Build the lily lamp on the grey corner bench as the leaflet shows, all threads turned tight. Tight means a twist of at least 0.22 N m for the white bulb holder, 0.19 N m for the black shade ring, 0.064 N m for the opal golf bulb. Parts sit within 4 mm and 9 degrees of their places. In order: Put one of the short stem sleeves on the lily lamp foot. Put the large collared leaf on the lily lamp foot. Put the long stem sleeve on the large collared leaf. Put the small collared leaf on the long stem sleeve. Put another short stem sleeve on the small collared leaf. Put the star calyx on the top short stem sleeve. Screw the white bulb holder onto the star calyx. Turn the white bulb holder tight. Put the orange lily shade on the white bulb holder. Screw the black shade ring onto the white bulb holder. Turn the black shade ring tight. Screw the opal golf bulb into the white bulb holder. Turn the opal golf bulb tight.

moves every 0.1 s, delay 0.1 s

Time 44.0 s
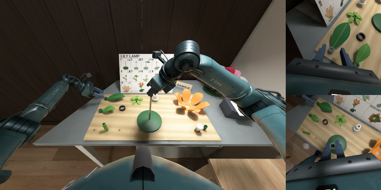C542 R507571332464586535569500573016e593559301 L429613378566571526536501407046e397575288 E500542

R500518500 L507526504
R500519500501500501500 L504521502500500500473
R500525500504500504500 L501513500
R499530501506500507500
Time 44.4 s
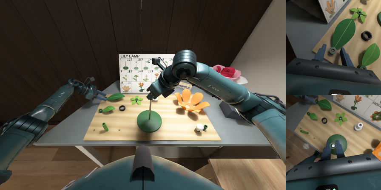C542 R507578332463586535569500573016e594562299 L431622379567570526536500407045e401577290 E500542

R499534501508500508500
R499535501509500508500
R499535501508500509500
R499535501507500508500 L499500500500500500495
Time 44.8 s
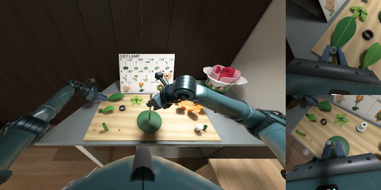C542 R507591333454578544569499573016e600573290 L431623379567570526536500407022e402577291 E500542

R499538501505500505500
R500540501
R500540500 L500500500500500500507
R500537500
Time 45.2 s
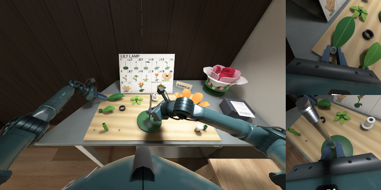C542 R506608333448570549569500573016e604583279 L431623379567570526536500407019e402577291 E500542

R500527500 L500500500500500500509
R500517500
R500508500
R500503500500500500524
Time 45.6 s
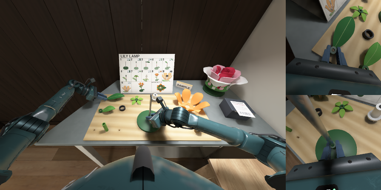C542 R506618333448570549569500573016e604586276 L431623379567570526536500407019e402577291 E500542

hold
L500500500500500500507
L500500500
hold
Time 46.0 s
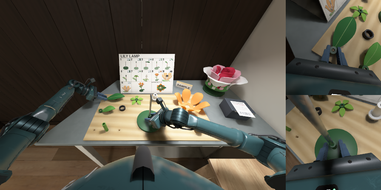C542 R506619333448570549569500573039e604586276 L431623379567570526536500407021e402577291 E500542

hold
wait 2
R507494494 L500490500
R515487488500500500515 L503478499
R527478484500500499500e527478489 L512466494
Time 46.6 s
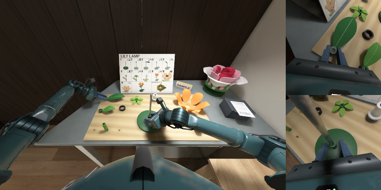C542 R507618332448570549569500573040e605586275 L431622379567570526536500407021e401577290 E500542

R535473486499500499500 L525462487
R541472493498499498500 L537463480
R543474500496498496500 L546466476e491505488
R544476506495498494500 L550468474500499499500
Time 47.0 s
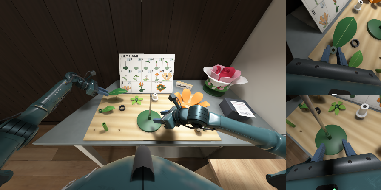C542 R521608327449572548568500573055e617574269 L440607374566570526536500407021e395576286 E500542

R543478509494498493500 L551469474
R543479509493498493500 L550469474
R544478509493498493500 L551468475500500500500
R544479508494499493500 L551468475
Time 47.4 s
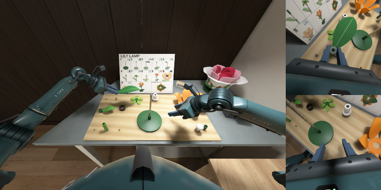C542 R539598330455580540566499575055e625560264 L461594364566570527537500407021e394577284 E500542

R543479508494499493500 L551469474500499500500
R542479509495499495500 L550469474
R540479509496499496500 L550469475
R532484507498499497500 L550468475
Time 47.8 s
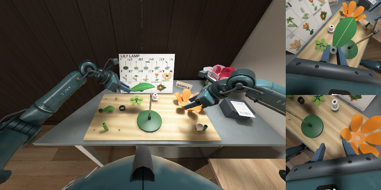C542 R557589334462587533565500576055e628553261 L483581353566570528538501408021e399575290 E500542

R522488505 L550469475500499499500
R511494502 L548474475e534493521
R504498501 L544481477
L533491483
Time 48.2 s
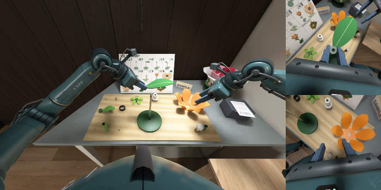C542 R568584336464588531564499577055e630550258 L506567341566570528539500408021e414571301 E500542

L522500489
L511503494
hold
hold
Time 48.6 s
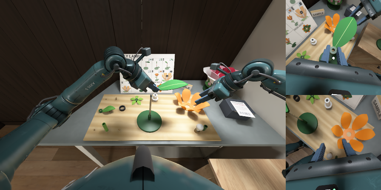C542 R568584336464588531564499577055e630550258 L514567337566570528539500408021e419571303 E500542

hold
L495501496499500500500
L491502492
L489502490498500500500
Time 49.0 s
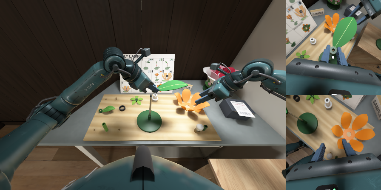C542 R568584336464588531564499577055e630550258 L513567335566570528539499408021e418571302 E500542

L491501492
L495502495
L498504498
L500505500
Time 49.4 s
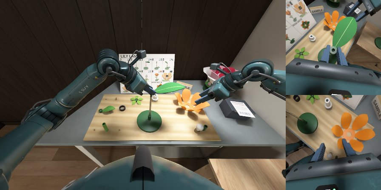C542 R568584336464588531564499577055e630550258 L510568333566570527539498408021e415572301 E500542

L500504500
L500504500
L500503500
L500504500
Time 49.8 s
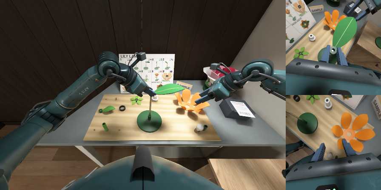C542 R568584336464588531564499577055e630550258 L510569333566570527539498408021e414573300 E500542

L500506500
hold
hold
hold
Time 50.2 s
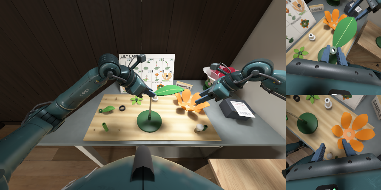C542 R568584336464588531564499577055e630550258 L510571333566570527539498408021e414574299 E500542

L500514500
L500529500
L500542500
L500548499
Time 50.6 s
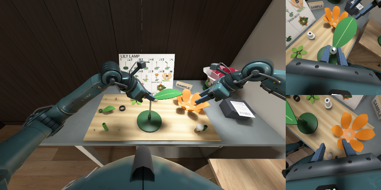C542 R568584336464588531564499577055e630550258 L510579333566570527539498408021e413577297 E500542

L500552499
L500551499
L500546499500501500500
L500538499
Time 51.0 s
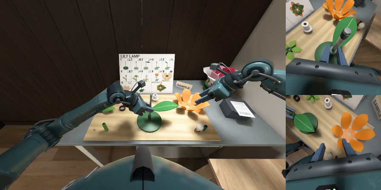C542 R568584336464588531564499577055e630550258 L510602333566570527539498408022e410588287 E500542

L500527499
L500517499
hold
L500502499499500500522
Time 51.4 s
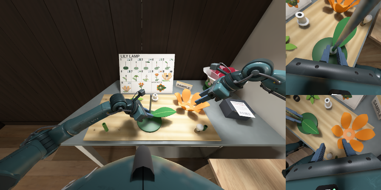C542 R568584336464588531564499577055e630550258 L510610333566570527539499408022e409591285 E500542

hold
hold
hold
hold
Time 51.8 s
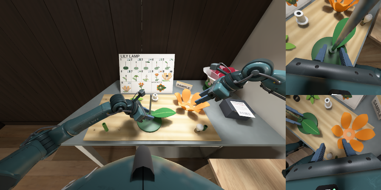C542 R568584336464588531564499577055e630550258 L510611332566570526539498408044e409591284 E500542

hold
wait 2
L492494497
L482488493
L468482489500500501500
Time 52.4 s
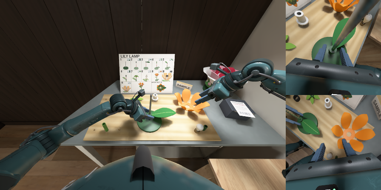C542 R568584336464588531564499577055e630550258 L509610332566570526539498408044e408590284 E500542

L456481486499500502500
L446485485498500506500
L440491484497499509500
L436495484495499512500
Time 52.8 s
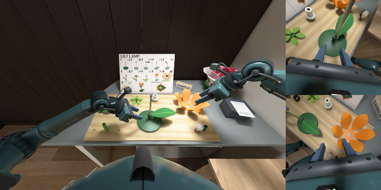C542 R568584336464588531564499577055e630550258 L492602327563573526539499408044e394584278 E500542

L435498484494499513500
L436498485495499513500
L440499486496499512500
L451503489497500508500
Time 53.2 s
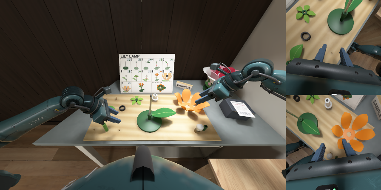C542 R568584336464588531564499577055e630550258 L465601320549584522541500409044e378570267 E500542

L464509492497500505500
L480515496
L493517499
L499512500
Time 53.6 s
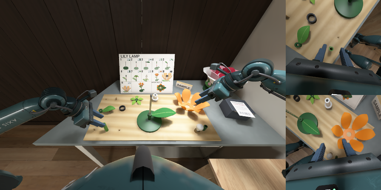C542 R568584336464588531564499577055e630550258 L449604317542589519541500409044e370562257 E500542

hold
L500501500
hold
L501502500
L502512502
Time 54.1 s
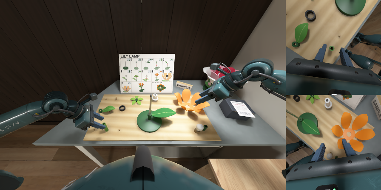C542 R568584336464588531564499577055e630550258 L449607317542589519541500409044e370563256 E500542

L502522504
L502525504
L501521502500500500468
L501512500
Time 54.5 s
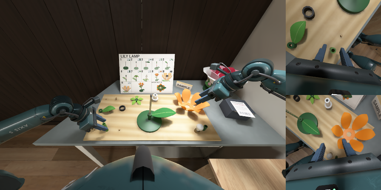C542 R568584336464588531564499577055e630550258 L450614318542589519541500409044e372566257 E500542

L500504500
hold
hold
hold
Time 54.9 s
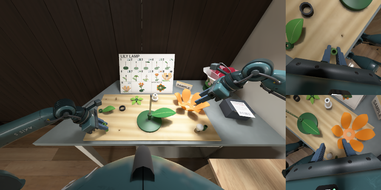C542 R568584336464588531564499577055e630550258 L450617318542589519541500409016e372567257 E500542

hold
L500500500500500500493
hold
hold
L500500500500500500504
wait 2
L501489500
L503477501
L511465504
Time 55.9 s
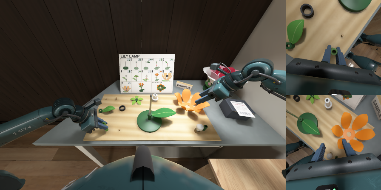C542 R568584336464588531564499577055e630550258 L450614318542589519542500409016e372567257 E500542

L521457506
L532453509
L541455511
L545457513
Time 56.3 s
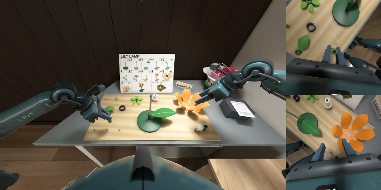C542 R568584336464588531564499577055e630550258 L460597321542589519541500409016e376568267 E500542

L545457513501500500500
L544457512
L545456512
L545457512
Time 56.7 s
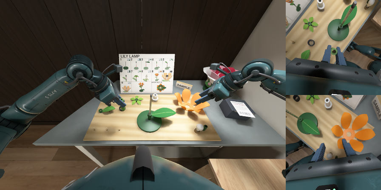C542 R568584336464588531564499577055e630550258 L479578326542589519541500409016e393567289 E500542

L545458512
L542464512
L538473511
L530488508
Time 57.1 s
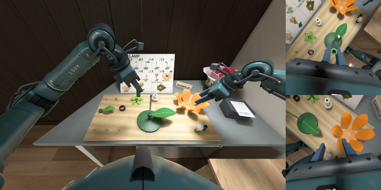C542 R568584336464588531564499577055e630550258 L498562331541589519541500409016e413557305 E500542

L522499506
L512503503
hold
hold
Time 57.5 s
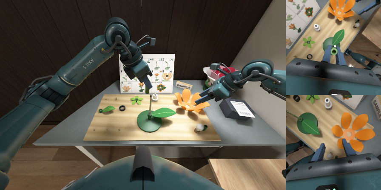C542 R568584336464588531564499577055e630550258 L506561333542589519541500409016e422554309 E500542

hold
hold
L509501499
L516503499
L513505499
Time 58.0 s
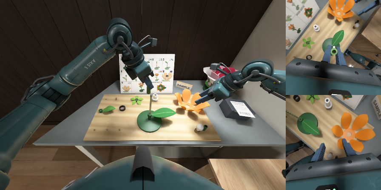C542 R568584336464588531564499577055e630550258 L508561333542589519541500409016e423554309 E500542

L505505500
L500504500
L499503500
L500504500
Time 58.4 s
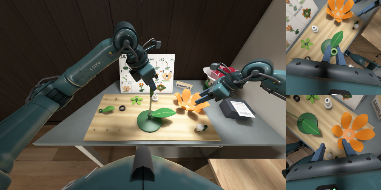C542 R568584336464588531564499577055e630550258 L510563333542589519541500409016e425554310 E500542

L500504500
L500504500
L500503500
L500502500
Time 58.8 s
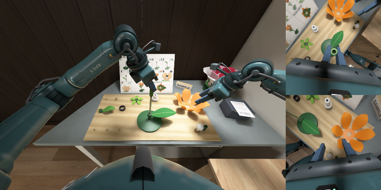C542 R568584336464588531564499577055e630550258 L510565333542589519541500409016e425556309 E500542

hold
hold
L500512499
L500526500
L500538500
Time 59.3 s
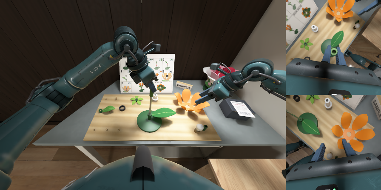C542 R568584336464588531564499577055e630550258 L510567333542589519541500409016e424557309 E500542

L500544500
L500548499
L500548499
L500541499
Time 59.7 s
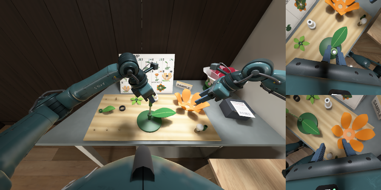C542 R568584336464588531564499577055e630550258 L510584333542589519541500409016e421566305 E500542

L500532499
L500522499
L500514499
L500506499
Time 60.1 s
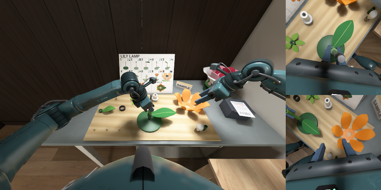C542 R568584336464588531564499577055e630550258 L510599333542589519542500409016e419573302 E500542

L500502499499500501524
hold
L500500500500500500500
hold
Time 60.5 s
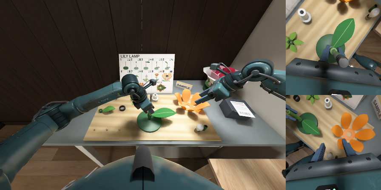C542 R568584336464588531564499577055e630550258 L510600332541589518541500409029e419574301 E500542

hold
hold
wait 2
L493491497
L483482494500500500506
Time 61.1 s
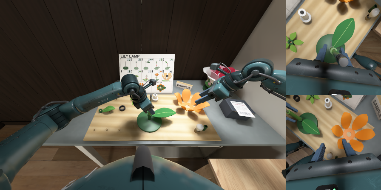C542 R568584336464588531564499577055e630550258 L510600332541589519541500409040e418573301 E500542

L468479496500502501500
L455483500499504502500
L444495507498510505500
L438509512497516509500
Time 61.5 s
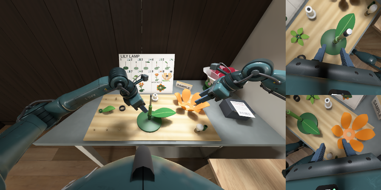C542 R568584336464588531564499577055e630550258 L498593331541590518539500408046e409570299 E500542

L434517516496522513500
L433517518497526515500
L432517518499529516500
L432517518500529517500
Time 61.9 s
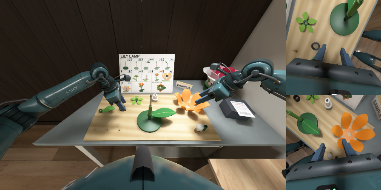C542 R568584336464588531564499577055e630550258 L471598337528596503511500401046e396565293 E500542

L433517520502527516500
L435517520503524514500
L443518518503518510500
L455520514502511506500
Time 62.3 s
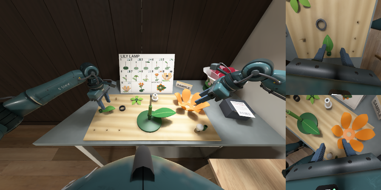C542 R568584336464588531564499577055e630550258 L439606346505600499469500405046e389560289 E500542

L473522508501505503500
L489521504
L498514501
hold
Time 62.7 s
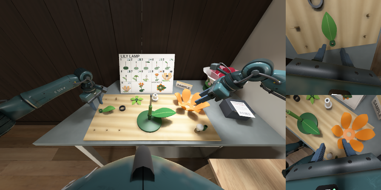C542 R568584336464588531564499577055e630550258 L429614349501600500463500407046e388561287 E500542

hold
hold
L500511501
L500523502501500500500
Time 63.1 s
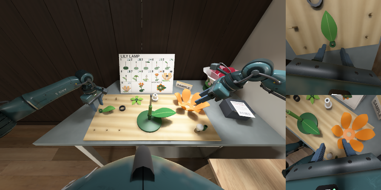C542 R568584336464588531564499577055e630550258 L430615349501600500463501407046e388562287 E500542

L500527502
L500521501500500500472
L500512500
L500504500
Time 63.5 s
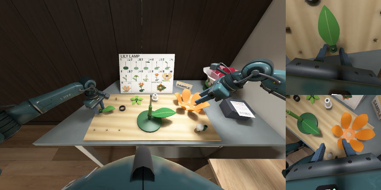C542 R568584336464588531564499577055e630550258 L429625350501600500463500407035e389565286 E500542

hold
hold
hold
L500500500500500500496
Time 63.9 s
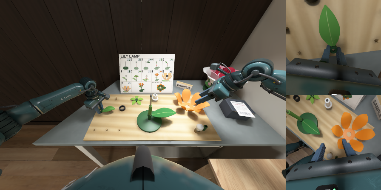C542 R568584336464588531564499577055e630550258 L429626350501600500463501407021e389565286 E500542

hold
hold
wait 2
R504507495499506500487 L500489500
R509514490499514499500 L503477499500499500496
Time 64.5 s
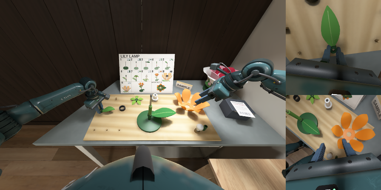C542 R568584336464588531564499577055e630550258 L429626350501600500463501407019e389565286 E500542

R512517488498527498500 L514465496501494500509
R513517488497538498500 L526461492500487500500
R513517489496545498500 L537462489500473500507
R513515489495548499500 L543467487500460500500
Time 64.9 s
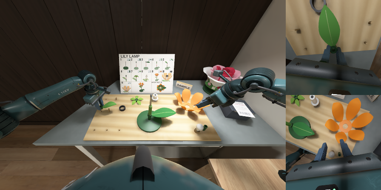C542 R572591331479590538587500549042e631549253 L435613348501600501471501404020e389562288 E500542

R512514488494549500500 L543472487500452500500
R511514488494549501500 L538475489499450500500e517495516
R510514488495550501500e493511519 L534478489499449499500e514484516
R510514487495550502500 L531480490500449499500e512481514
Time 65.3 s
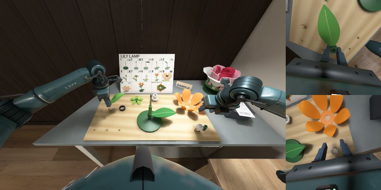C542 R577597326506593536598501482042e630552257 L452600343500600501534501406021e396560295 E500542

R510514486496549503500 L530480491500449500500e514481514
R509517485496547504500 L530481491500449500500e515479514
R508520486497542504500 L530481491500449500505e516480513
R507522489498534503500 L530481491500449499500e517480512
